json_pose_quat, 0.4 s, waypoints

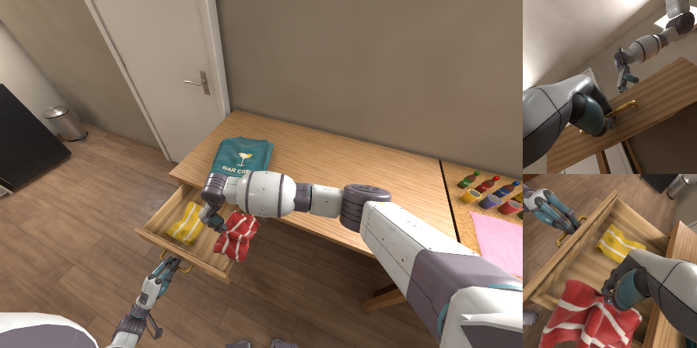R 468 170 794, -17 -38 -91, 36 83 -42, 0, tips 20 47 153, 34 60 154, 6 62 155. L 349 352 717, 88 -40 -25, -23 10 -97, 0, tips 21 -49 152, 28 -61 153, 7 -58 151. Base. Head 0 49. Camera 106 1 1546, 66 0 -75, 0 -100 0
{"right": {"position": [0.468, 0.170, 0.794], "rotation": [0.045, -0.200, -0.956, 0.209], "gripper": 0.000, "thumb": [0.020, 0.047, 0.153], "index": [0.034, 0.060, 0.154], "middle": [0.006, 0.062, 0.155]}, "left": {"position": [0.349, 0.352, 0.717], "rotation": [0.330, -0.429, 0.665, -0.515], "gripper": 0.000, "thumb": [0.021, -0.049, 0.152], "index": [0.028, -0.061, 0.153], "middle": [0.007, -0.058, 0.151]}, "base": [0.000, 0.000, 0.000], "head": [0.001, 0.848]}

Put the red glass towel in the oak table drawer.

{"right": {"position": [0.493, 0.228, 0.756], "rotation": [0.034, -0.202, -0.965, 0.162], "thumb": [0.024, 0.077, 0.141], "index": [0.028, 0.043, 0.146], "middle": [0.007, 0.051, 0.149]}, "left": {"position": [0.347, 0.353, 0.719], "rotation": [0.329, -0.429, 0.667, -0.513], "thumb": [0.025, -0.077, 0.140], "index": [0.029, -0.047, 0.146], "middle": [0.007, -0.057, 0.150]}}
